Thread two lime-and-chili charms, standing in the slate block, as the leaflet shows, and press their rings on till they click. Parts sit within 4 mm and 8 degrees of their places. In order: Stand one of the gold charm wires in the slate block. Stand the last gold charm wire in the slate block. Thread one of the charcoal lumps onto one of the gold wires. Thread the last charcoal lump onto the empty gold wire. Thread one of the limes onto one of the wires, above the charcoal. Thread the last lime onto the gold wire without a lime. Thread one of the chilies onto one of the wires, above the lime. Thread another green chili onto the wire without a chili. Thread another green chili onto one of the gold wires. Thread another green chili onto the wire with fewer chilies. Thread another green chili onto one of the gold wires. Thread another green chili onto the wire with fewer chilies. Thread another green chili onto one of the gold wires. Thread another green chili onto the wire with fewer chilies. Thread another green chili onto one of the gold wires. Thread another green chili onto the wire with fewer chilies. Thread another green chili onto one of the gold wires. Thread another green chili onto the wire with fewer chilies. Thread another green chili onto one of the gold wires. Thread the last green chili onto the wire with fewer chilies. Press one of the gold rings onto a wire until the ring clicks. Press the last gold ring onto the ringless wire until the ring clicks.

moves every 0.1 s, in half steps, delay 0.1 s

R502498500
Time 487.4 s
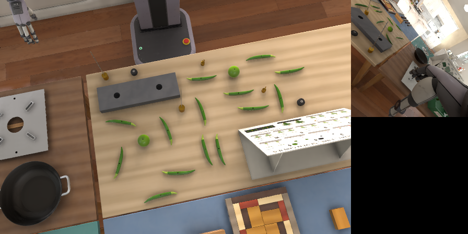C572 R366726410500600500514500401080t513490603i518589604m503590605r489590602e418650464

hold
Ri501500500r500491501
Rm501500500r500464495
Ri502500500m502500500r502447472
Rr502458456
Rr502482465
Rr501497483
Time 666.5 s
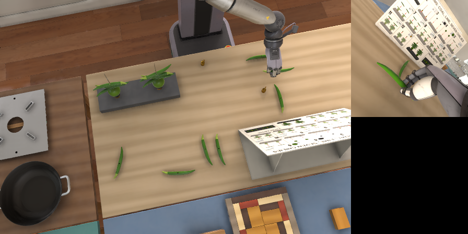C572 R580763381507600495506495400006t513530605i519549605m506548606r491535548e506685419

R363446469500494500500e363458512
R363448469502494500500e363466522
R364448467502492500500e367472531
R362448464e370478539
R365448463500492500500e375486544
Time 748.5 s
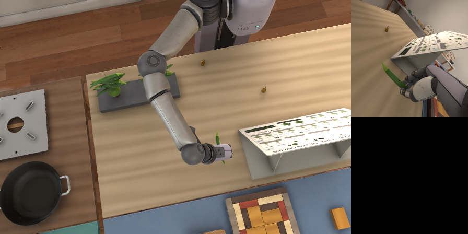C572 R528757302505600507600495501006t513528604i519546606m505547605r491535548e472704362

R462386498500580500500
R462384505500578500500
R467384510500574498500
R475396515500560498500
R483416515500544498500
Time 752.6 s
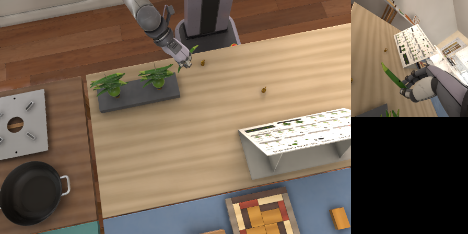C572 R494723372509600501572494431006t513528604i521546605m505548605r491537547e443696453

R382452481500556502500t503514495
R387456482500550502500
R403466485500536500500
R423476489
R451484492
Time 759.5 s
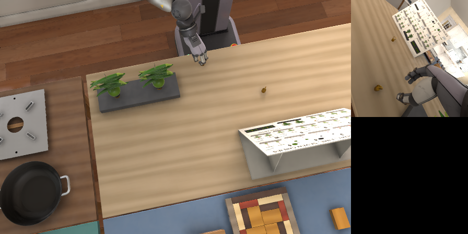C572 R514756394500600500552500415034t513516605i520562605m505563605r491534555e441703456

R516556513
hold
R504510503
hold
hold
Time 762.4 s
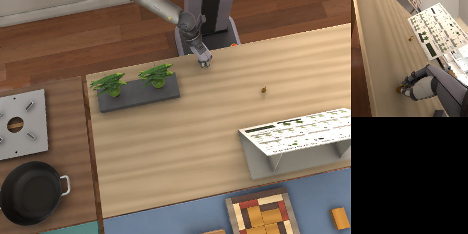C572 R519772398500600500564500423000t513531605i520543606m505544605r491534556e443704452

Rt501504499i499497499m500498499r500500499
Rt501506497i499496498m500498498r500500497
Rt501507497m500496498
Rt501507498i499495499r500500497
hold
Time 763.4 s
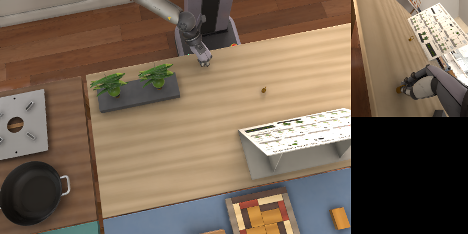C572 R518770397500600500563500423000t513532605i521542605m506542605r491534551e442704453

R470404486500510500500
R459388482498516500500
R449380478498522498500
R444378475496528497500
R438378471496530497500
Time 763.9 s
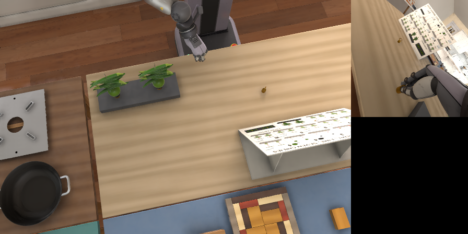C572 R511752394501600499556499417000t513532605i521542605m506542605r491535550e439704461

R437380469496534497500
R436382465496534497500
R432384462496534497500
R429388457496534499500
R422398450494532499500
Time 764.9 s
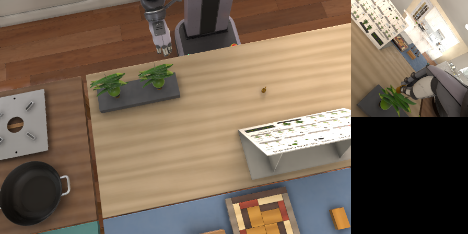C572 R481713375503600493519493402000t513532605i521542605m506542605r491535550e440697460

R459484469
hold
Rt502508498m499496498r500500499
hold
R502498500
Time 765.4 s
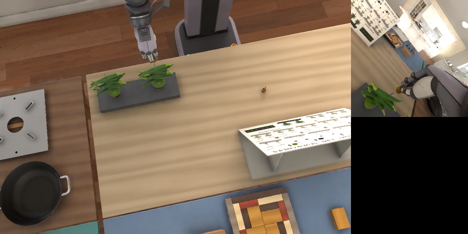C572 R474710370502600492517492402000t513532605i521542605m505542605r491535550e440696459

hold
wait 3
R502500500502500500500
R502506500504500503500
R502510498507500504500e504502491
R502514498507500505500
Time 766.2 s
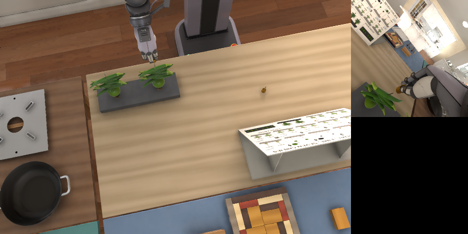C572 R474711370501600494517494402000t513532605i521542605m505542605r491535549e441696458

R502514498507500504500
R500514500505500503500
R502514500
R502514500
R502514500502500502500
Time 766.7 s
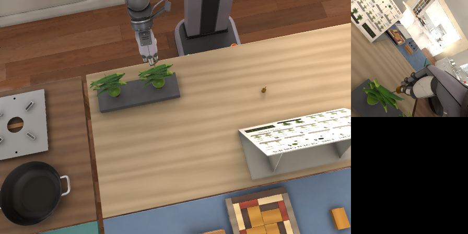C572 R474715369499600498517498402000t513532605i521542605m505542605r491535549e441696457

R502512502
R502512502
R502510502
R502510500
R502508500
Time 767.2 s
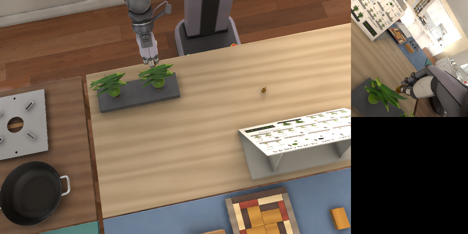C572 R474717369499600498517499402000t513532605i521542605m505542605r491535549e441697458

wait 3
R502500500
hold
R502502500
hold
R502502502
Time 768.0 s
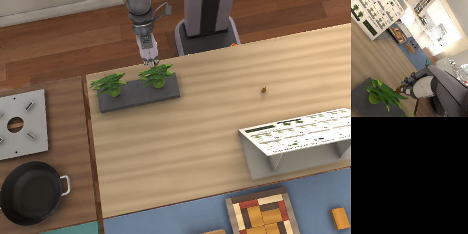C572 R474718369499600498517498402000t513532605i521542605m505542605r491535549e441697458

R502502502
R502502502
R502502500
R502504500
R502506500
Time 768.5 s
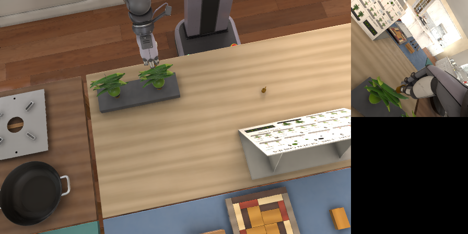C572 R474718370499600498517498402000t513533605i521542605m505542605r491535549e441698458

R502508500
R502510500
R502512500
R500514498
R500518498
R500520498
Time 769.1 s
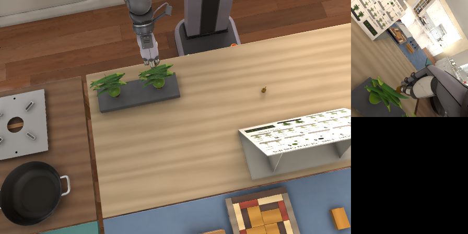C572 R474719370499600497517498402000t513533605i521542606m505542605r491535549e440698458

R500522498
R500522498
hold
Rt500506498
R498516498
R498508498
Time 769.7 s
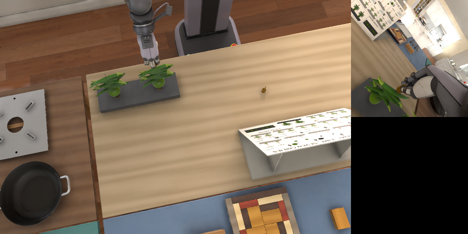C572 R474719370499600497517498402000t513533605i521542606m505542605r491535549e440698458

R499502496
R501498496
R502496498
hold
hold
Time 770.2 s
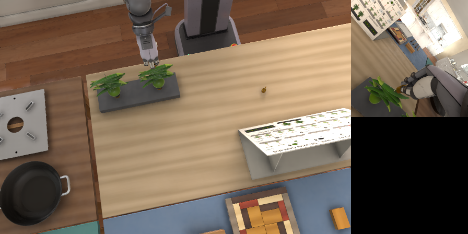C572 R474719369499600498517499402000t513532605i521542605m505542605r491535549e441697458

hold
Rt500503499i499498499m500498499
Rt500501500i500501500m500501500
Rt500499500i500502500m500502500
Rt500497500i500503500m500503500
Rt500496500i500504500m500504500
Rt500493500i500510500m500509500r500500502
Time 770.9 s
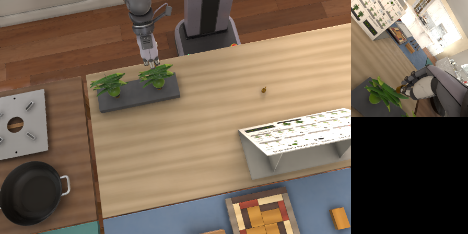C572 R474718369499600498517498402003t513529605i521545605m505546605r491535549e441697458

Rt500491500i500512500m500511500r500499504
Rt500494500i499509500r500499504
Rr500499504
hold
hold
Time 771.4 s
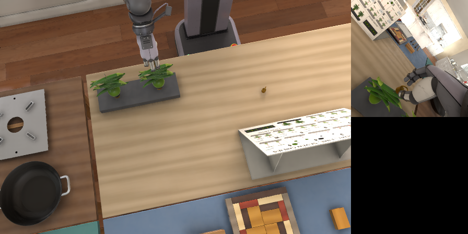C572 R474718369499600498517498402022t513522605i520557605m505556605r491533555e441697458

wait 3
R515490499t500495500i500506500m500506500
R533486498500498500500
R568494495500492500500i500504500
R597512493500482500500
R622532492500470500500
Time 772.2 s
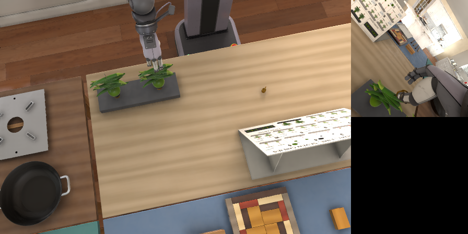C572 R480717369499600498519498402032t512517605i520562605m505562605r491533555e442695455

R634548492500460498500
R638558491500452498500
R638564491500446498500e540492443
R638568491500442498500e545500438
R638570491500438498500e554502431
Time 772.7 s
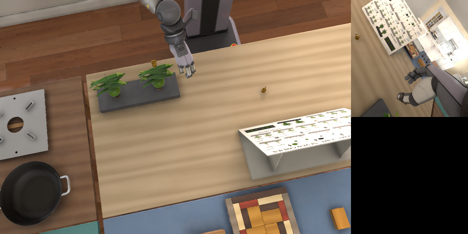C572 R506727367499600498547499412033t512517605i520562605m505562605r491533555e450691445

R636572490500436498500e564510425
R636572490500434498500e570514426
R636570490500434500500e581524422
R638566491500434500500e591530424
R642562494500438500500e600536426
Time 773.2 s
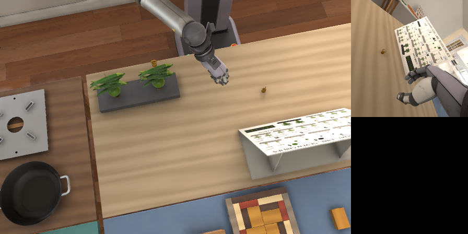C572 R532742365500600499580500440033t512517605i520562605m505562605r491533555e464694430

R644556494500442498500e612538430
R648550495500446498500e620544438
R648548495500452498500
R646550496500462500500
R635554498498474500500
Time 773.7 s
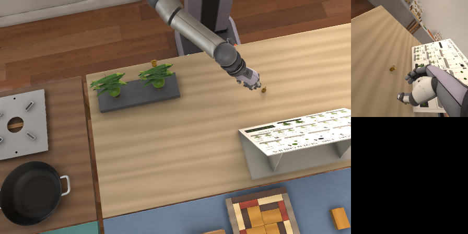C572 R561752363500600501597500474033t512517605i520562605m505562605r491533555e488702418

R608556499498486500500
R577554501
R545538501
R522520502
hold
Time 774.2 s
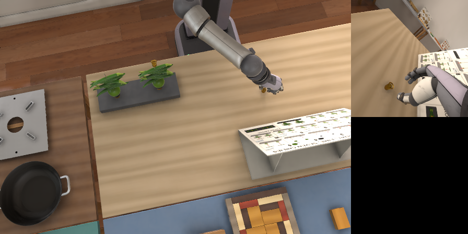C572 R578763363500600500598500483033t512517605i520562605m505562605r491533555e503708416

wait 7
R500498502
hold
hold
R500502510t500508500i500494500m500495500
R501510516
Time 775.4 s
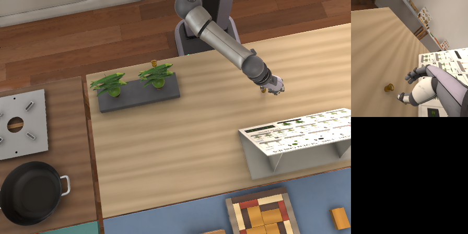C572 R579763363500600500598500482030t512518605i520561606m505561605r491533555e503708416

R500520522t500507500i500494500m500495500
R500528522t500506500i500494500m500495500
R500534520t500505500i500494500m500495500
R501536515t500506500i500494500m500495500e496522499
R500532508t500506500i500494500m500494500
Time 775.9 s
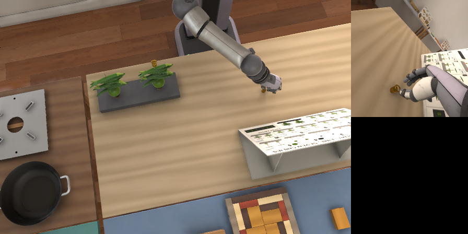C572 R579768366500600500598500482012t513528605i520552606m505554605r491533555e501709416

R501524504t500506500i500494500m500494500
R500514502500500500500t500506500i500493500m500494500
R502506502t500505499i500494499m500494499
Rt500503499i500496499
Rt501507498i499497499m500498499
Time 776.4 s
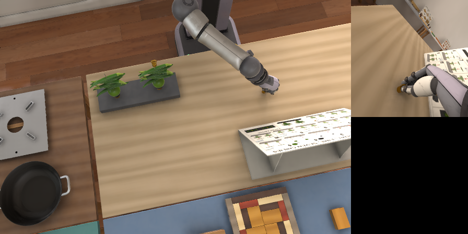C572 R578772367500600500598500482000t512534605i521544606m505546606r491533555e501712416

Rt501509497i499497499r500500498
hold
Ri499496498r500500497
Rt501506498i498495498m499497498
hold
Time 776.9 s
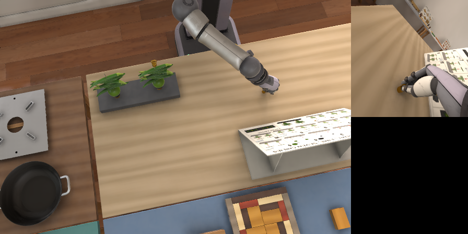C572 R578772367500600500598500482000t512536605i521545606m506546606r492533552e501712416

Rr500501498
R498496502
R488482500
R473464495
R442448486
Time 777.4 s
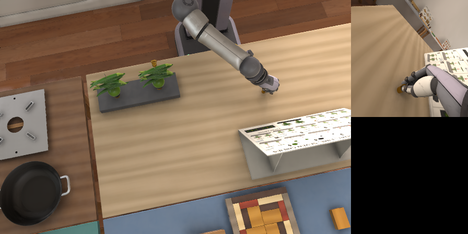C572 R577770366500600500598500482000t512535605i520544606m505546605r491534550e499711416

R414440481500502500500
R387438475500508500500
R374440475500516498500e406478520
R367444473500522498500
R365444473500526498500
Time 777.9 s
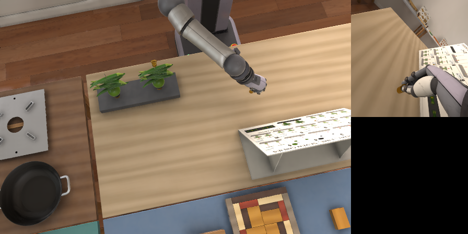C572 R556759361501600500597499476000t512535605i520544606m505546605r491534550e483705419

R365444473500530498500
R367442473500534498500
R367440473498538498500
R368438476498540498500e427478547
R368434476498542498500e433482548
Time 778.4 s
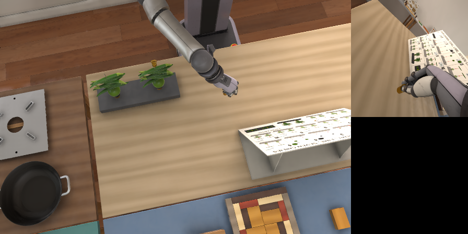C572 R529748355503600499589497454000t512535605i520544606m505546605r491534550e467700427

R370432478498544498500e440484547
R371430481498546498500e446482546
R373428485498546498500e450484547
R372428489498546498500
R369428492498546498500
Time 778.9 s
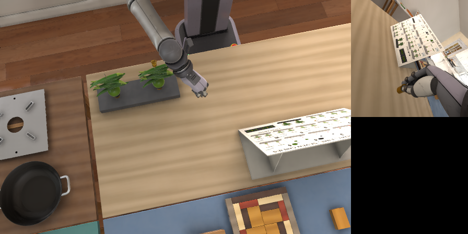C572 R506736351504600497573495432000t512535605i520544606m505546605r491534550e456697436

R368430498498546498500
R367434502496546497500
R365436510496544499500
R364442516496544499500
R363446522498542500500
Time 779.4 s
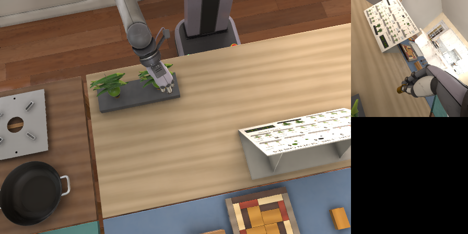C572 R477722351504600494546492412000t512535605i520544606m505546605r491534550e449694445

R364450526498540500500
R364456530498538500500
R363462534498534500500
R364466538498530500500
R370472539498526500500
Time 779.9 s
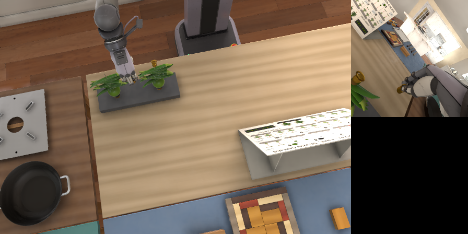C572 R449713356503600491522491403000t512535605i520544606m505546605r491534550e443695453

R389478537498520500500
R412484531498514502500
R445490522
hold
hold
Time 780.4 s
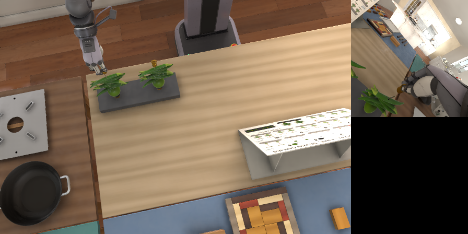C572 R433711362503599489513489401000t512535605i520544606m505546605r491534550e441696457

hold
hold
hold
Rm500498499r500501499
hold
hold
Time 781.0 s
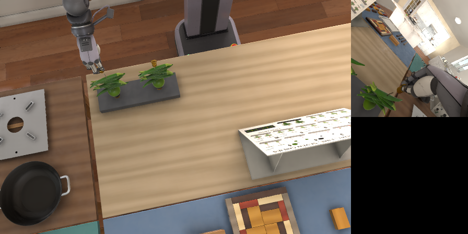C572 R432711362502599489513489401000t512535605i520544606m505546605r491535549e441696457

hold
hold
R504498501
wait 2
R504500501500502498500
R502506502501504496500
R502510502501506496500
R502514502501506496500
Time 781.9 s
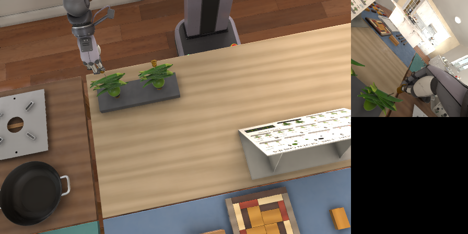C572 R432712362504599490510489401000t512536605i520544606m505546605r491535549e441697457

R502514502501506496500
R504514503501506496500
R504512503
R502512502
R502512500
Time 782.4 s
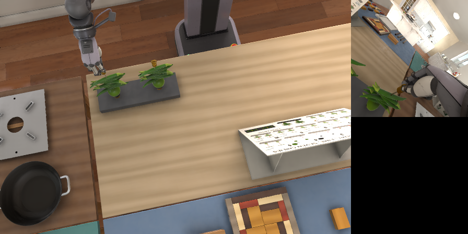C572 R433715362505599490507490401000t512536605i520544606m505546605r491535549e440698458

R502512500
R502512500
R502510502
R502510502
hold
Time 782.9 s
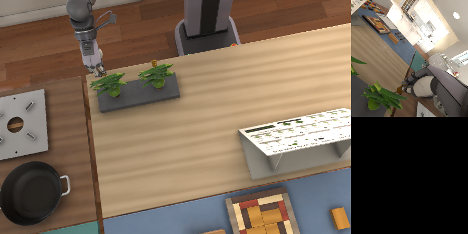C572 R432717362506599490507490401000t512536605i520544606m505546605r491535549e440699459

R502504500
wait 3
R504500501
hold
R502502502
R502502502
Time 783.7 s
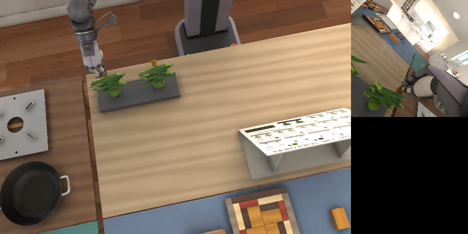C572 R433718362505599490507490401000t512536605i520544606m505546605r491535549e440699459

R502502502
R502502500
R502502500
R502504500
hold
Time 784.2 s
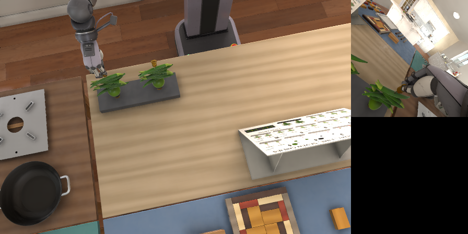C572 R433718362506599490507489401000t512536605i520544606m505546605r491535549e440699459

R502506500
R502508500
R502512500
R500514500
R500516500
R500518500
R500520500
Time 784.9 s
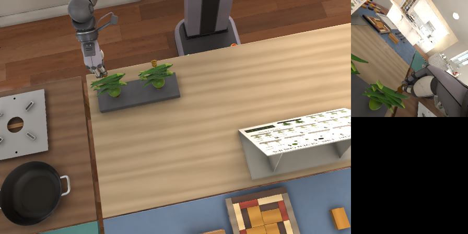C572 R433719362506599489507489401000t512537604i520545606m505547605r491535549e440700459

R498520498
R498522498
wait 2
R496516497
R496508497
R498502498
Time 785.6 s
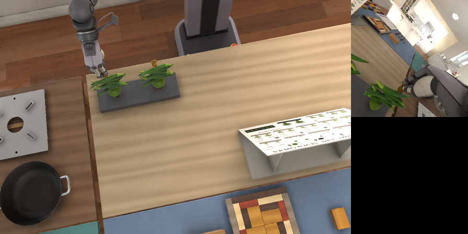C572 R433719363506599489507489401000t512537604i520545606m505547605r491535549e440700459

R500498498
hold
R502498500
R502498500
hold
Rt501506498i499496499
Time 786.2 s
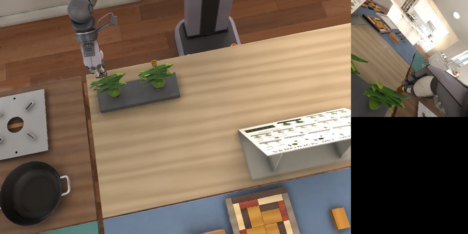C572 R433719362506599490507490401000t512536605i520545606m505547605r491535549e440700459

hold
Rt501505499i500497499m500498500
Rt500502500i500499500m500499500
R502498500t500499500i500501500m500501500
Rt500498500i500503500m500502500
Rt500497499i500505500m500504499
Rt500496500i500506500m500505500
Rt501487500i500510499m500510500r500499503
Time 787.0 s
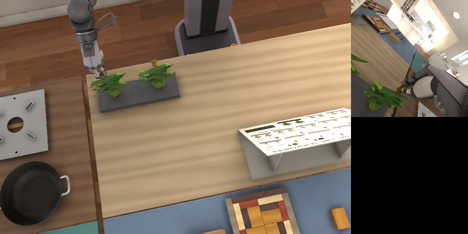C572 R432719362506599490507490401003t512533604i520546607m505551605r491535549e440699459

Ri500511500m500507500r500499504
Rt500493500i500508498m500503500r500499504
Rr500499503
hold
hold
